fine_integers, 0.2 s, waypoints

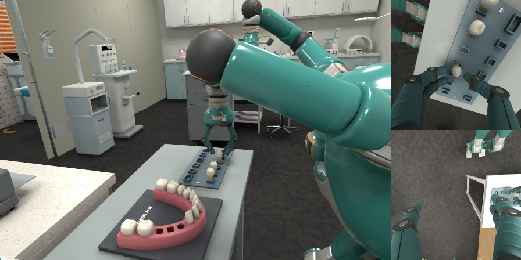R 372 -327 252, 0 0 -100, 0 100 0, 126, tips 0 -75 146, 12 74 147, -12 74 147. L 436 -31 52, 0 0 -100, 94 34 0, 29, tips 0 23 145, 12 -23 147, -12 -22 146. Base. Camera 272 701 391, 30 -89 -34, -95 -30 -6
37154,-32735,25243,-20,-31412,-13,12610,0,-7490,14558,1152,7366,14673,-1151,7366,14673,43647,-3053,5158,-18054,-25698,-9,2864,0,2326,14513,1152,-2252,14668,-1151,-2244,14647,0,0,0

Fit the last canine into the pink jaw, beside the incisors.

37130,-32727,25260,-19,-31415,-12,12610,0,-7487,14560,1152,7360,14675,-1152,7360,14675,43634,-3092,4550,-18065,-25704,-3,2244,0,2058,14458,1151,-2060,14620,-1151,-2060,14597,0,3,0
